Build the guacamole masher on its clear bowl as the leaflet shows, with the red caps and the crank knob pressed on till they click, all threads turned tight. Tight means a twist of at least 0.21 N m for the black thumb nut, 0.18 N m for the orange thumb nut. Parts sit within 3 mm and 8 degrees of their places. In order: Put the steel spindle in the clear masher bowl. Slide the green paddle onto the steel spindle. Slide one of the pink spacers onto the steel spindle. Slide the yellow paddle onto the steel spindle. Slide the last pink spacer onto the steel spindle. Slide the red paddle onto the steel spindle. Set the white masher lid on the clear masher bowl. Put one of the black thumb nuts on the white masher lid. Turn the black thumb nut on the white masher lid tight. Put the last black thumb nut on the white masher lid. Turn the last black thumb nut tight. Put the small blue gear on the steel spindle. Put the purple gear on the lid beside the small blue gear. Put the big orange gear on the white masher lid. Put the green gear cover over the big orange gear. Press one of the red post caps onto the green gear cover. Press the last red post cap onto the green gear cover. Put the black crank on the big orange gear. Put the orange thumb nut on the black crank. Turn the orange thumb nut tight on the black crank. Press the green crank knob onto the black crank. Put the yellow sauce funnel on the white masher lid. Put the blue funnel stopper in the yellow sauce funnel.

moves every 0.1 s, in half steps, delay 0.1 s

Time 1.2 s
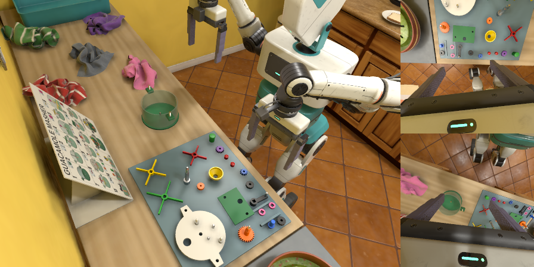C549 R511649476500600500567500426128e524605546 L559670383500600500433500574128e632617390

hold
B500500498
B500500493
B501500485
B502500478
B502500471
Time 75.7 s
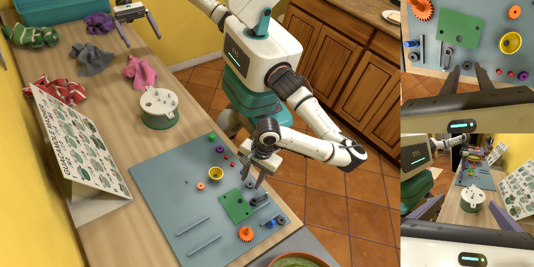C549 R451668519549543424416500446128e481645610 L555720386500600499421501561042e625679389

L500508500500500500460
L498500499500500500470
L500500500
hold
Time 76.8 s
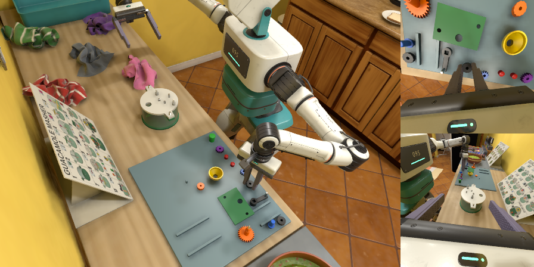C549 R451668519549543424416500446128e481645610 L555721387500600500420500560025e626678389

L450436544500422500500
L441452552500404500500
L437468555502398501500
L434476556502394501500e435436486
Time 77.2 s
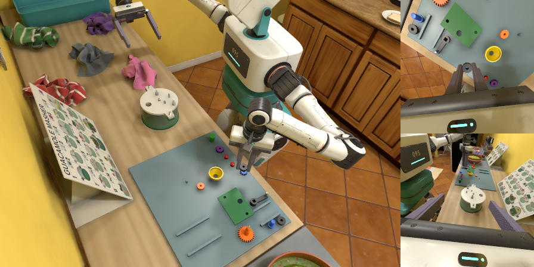C549 R451668519549543424416500446128e481645610 L546706395500600499401500513025e615666383

L433478558502392501500e434432492
L432476559501390503500
L431478558501390503500
L431478558501390503500
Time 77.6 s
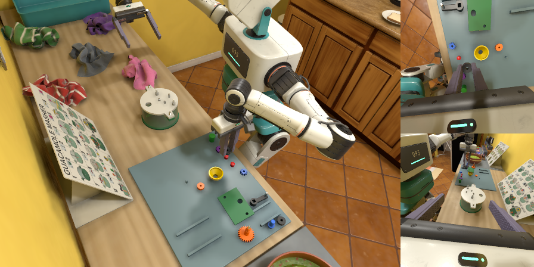C549 R451668519549543424416500446128e481645610 L532701408501600499423500437025e599651382

L431478558501390503500e426436520
L432478559501390503500e429434528
L433478558501390503500e429440535
L433478558502390501500e431444540
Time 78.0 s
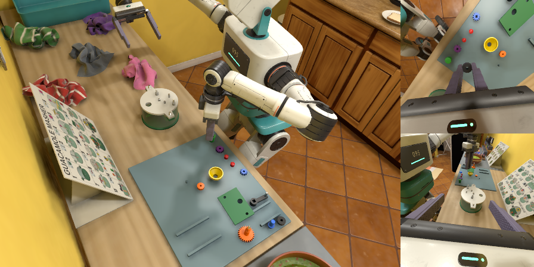C549 R451668519549543424416500446128e481645610 L516696421500600500495500400025e582637386

L433478558502390501500e432444548
L433478558499390502500
L432476559499392502500
L432478559499392502500
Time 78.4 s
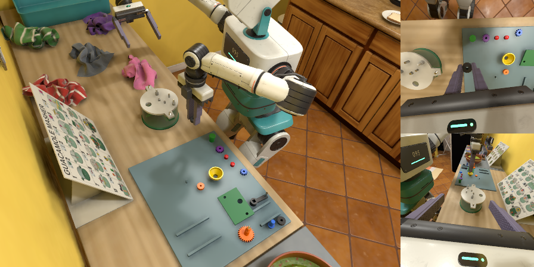C549 R451668519549543424416500446128e481645610 L502691434501600500571499429025e566624397

L433482558500390500500e444458572
L434498556502392501500e446466573
L435518554501396503500
L454544539499426502500
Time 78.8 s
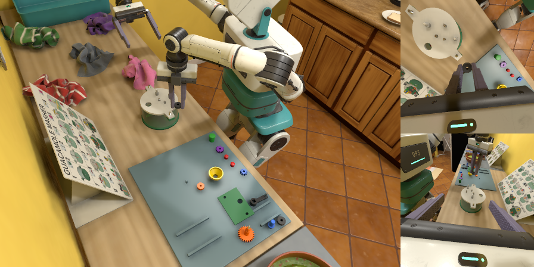C549 R451668519549543424416500446128e481645610 L487688447501600500600499504025e553616412

L480564517499468502500
L496552503501492503500
hold
L503502499
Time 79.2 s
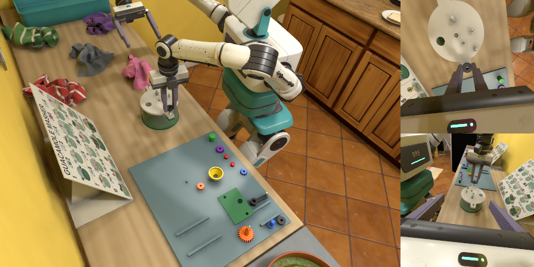C549 R451668519549543424416500446128e481645610 L481698452500600500593500538025e546616418

hold
hold
hold
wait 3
L497506496501500498500
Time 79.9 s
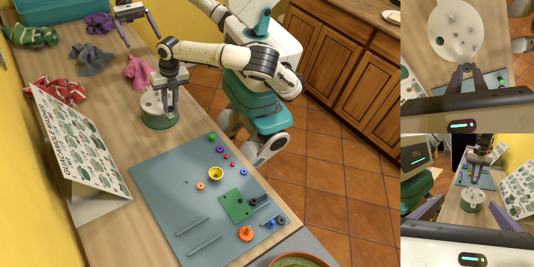C549 R451668519549543424416500446128e481645610 L481699452500600500593500538025e546616418

L498512495
L499518497
L500518500
L500512500
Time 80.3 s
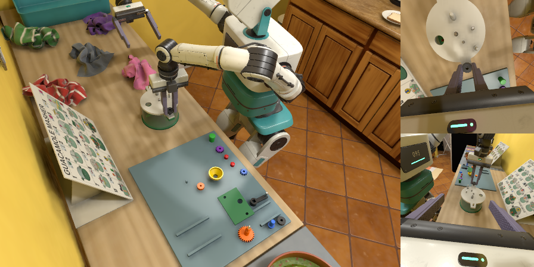C549 R451668519549543424416500446128e481645610 L481701451500600500593499538025e545618417

hold
hold
L498504499500546500500
L498504499500592500500
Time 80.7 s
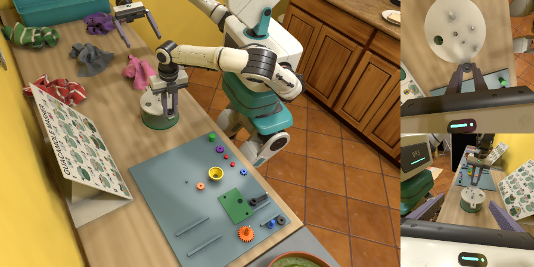C549 R451668519549543424416500446128e481645610 L481702451500600500593500538025e545618417

L500504500500606500500
L500504500500608500500
L500504500500610500500e494524481
L500504500500610500500
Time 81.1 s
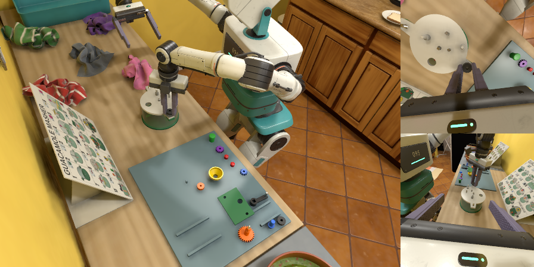C549 R451668519549543424416500446128e481645610 L481702451500600500594500465025e543624412

L501504498500610500500
L501504498500610500500
L503504499500608500500
L503504499500608500500e494520490
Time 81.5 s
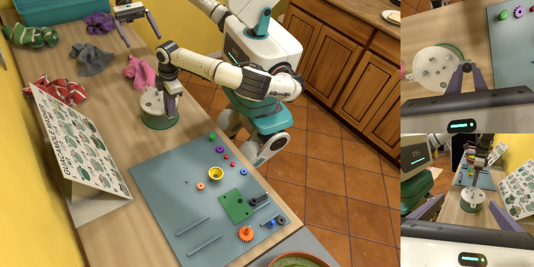C549 R451668519549543424416500446128e481645610 L480702452500600500537500407025e542629409

L503504499498610499500
L502504496498610499500
L502504496500610500500
L502504496500608500500
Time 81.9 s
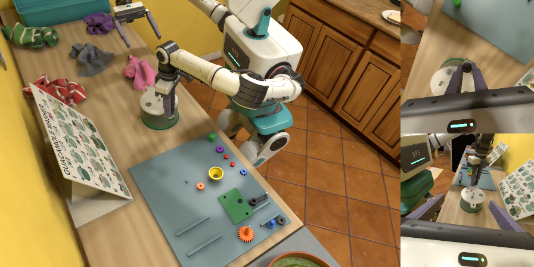C549 R451668519549543424416500446128e481645610 L480702452500600500458500409025e541634406

L502504496498608499500e497516494
L502504496498610499500
L502504496500610500500
L501504494500608500500
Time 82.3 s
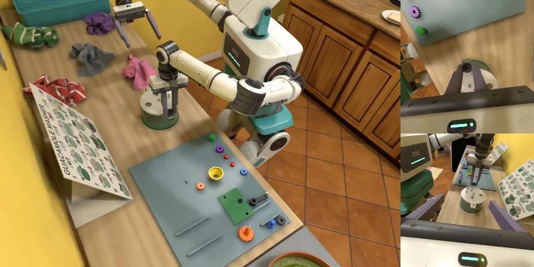C549 R451668519549543424416500446128e481645610 L481702452500600500405500470025e539638405

L501504494500608500500e498516495
L500504496500608500500
L500504496499610502500
L500504496499610502500
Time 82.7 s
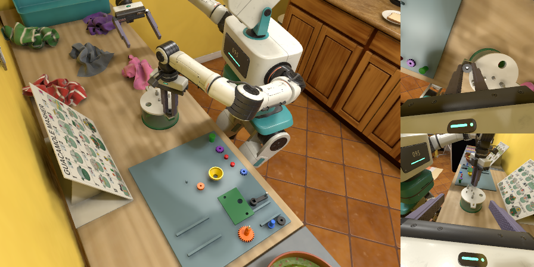C549 R451668519549543424416500446128e481645610 L481702452500600500413500549025e538642404

L498504495500608500500
L498504495500608500500e497512496
L498504495500610500500
L497504496500602500500
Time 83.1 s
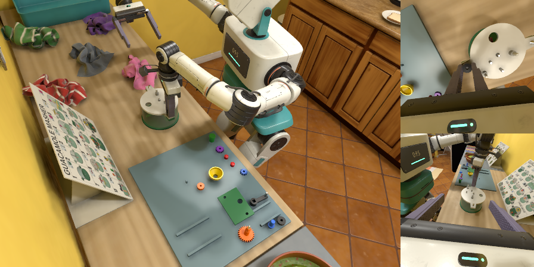C549 R451668519549543424416500446128e481645610 L481702452500600500477500597025e537646403

L499504497500562500500
L499504497500522500500
hold
hold
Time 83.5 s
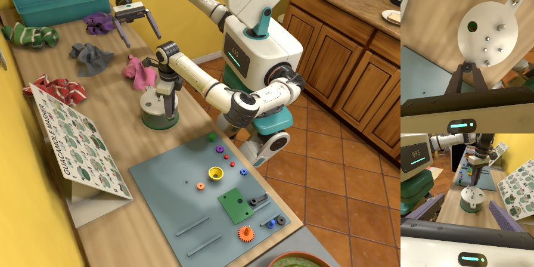C549 R451668519549543424416500446128e481645610 L481702452500600500525500597025e537647403

L500500500
hold
hold
hold
L500500500500500500510
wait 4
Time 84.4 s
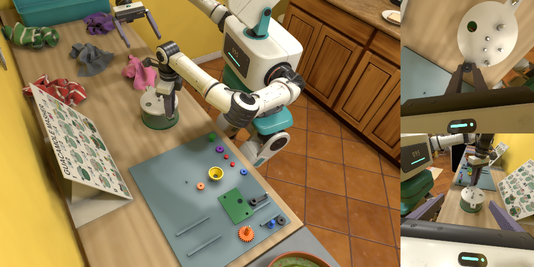C549 R451668519549543424416500446128e481645610 L481702452500600500525500597025e537647403

hold
L500500500500498500500
L498502499500466500500
L499502497500424500500
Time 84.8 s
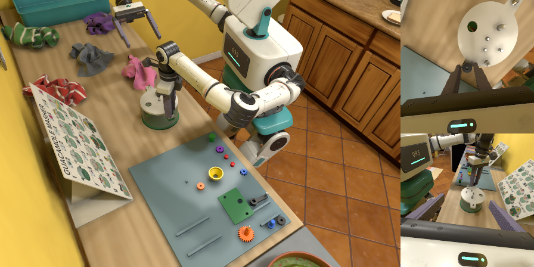C549 R451668519549543424416500446128e481645610 L481702452500600500521500598035e537647403

L498502499500402500500
L500500500500398500500
L500500500500398500500e506482501
L500500500500398500500
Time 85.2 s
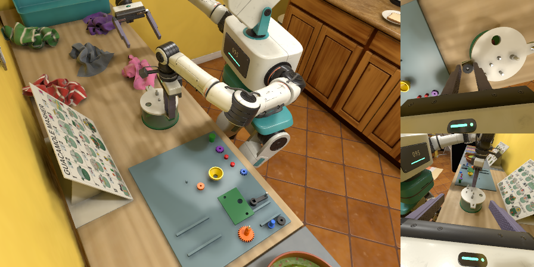C549 R451668519549543424416500446128e481645610 L481703451500600500451500587035e537646403

L500500500500398500500
L500500500500398500500
L500500500500398500500e507480504
L500500500500398500500
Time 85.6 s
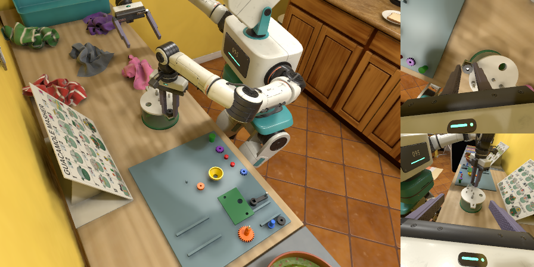C549 R451668519549543424416500446128e481645610 L481703451500600500404500527035e538643404

L500500500500398500500
L499500502499398502500
L500500500500398500500
L500500500500398500500e508478506
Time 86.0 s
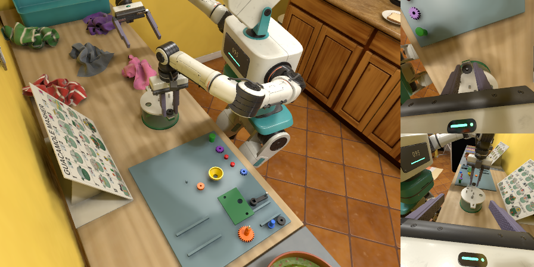C549 R451668519549543424416500446128e481645610 L481703451500600500413500452035e539639405

L500500500500398500500
L502498501500398500500
L500500500500398500500
L500500500500398500500
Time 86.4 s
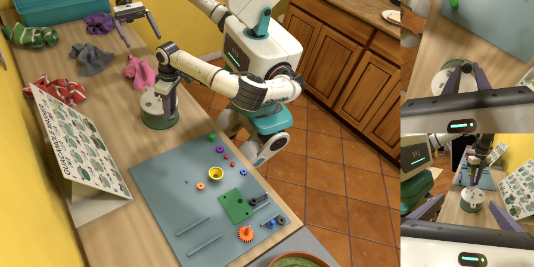C549 R451668519549543424416500446128e481645610 L481703451500600500472500404035e541634406

L500500500500398500500e508476511
L500500500500398500500
L500500500499398502500
L500500500500398500500
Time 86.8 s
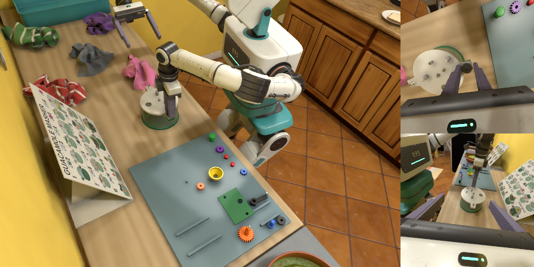C549 R451668519549543424416500446128e481645610 L481703451500600500548500412035e542630408

L500500500500398500500
L500500500500398500500e506472519
L500500500500398500500
L500498500500398500500
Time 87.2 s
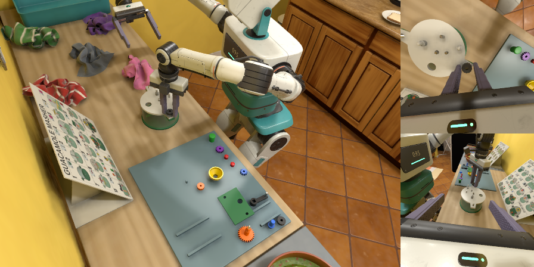C549 R451668519549543424416500446128e481645610 L481703451500600500596500471035e543625411

L500500500500398500500
L500500500500402500500
L500500500500434500500
L500500500501474498500
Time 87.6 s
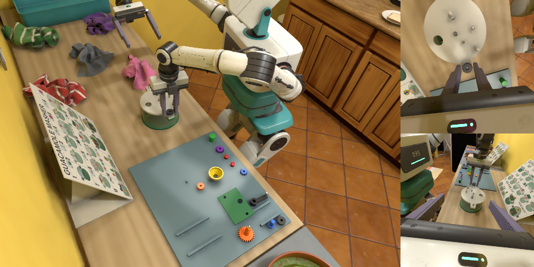C549 R451668519549543424416500446128e481645610 L481703451500600500590500543035e545619415

hold
L500500500500502500465
hold
hold
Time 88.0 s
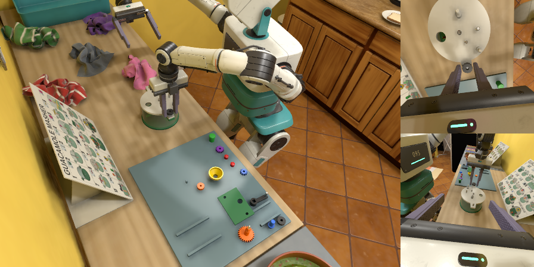C549 R451668519549543424416500446128e481645610 L481703451500600500588500547035e545619416

hold
L500500500500502500500
L500500500500536500500
L500500500500580500500
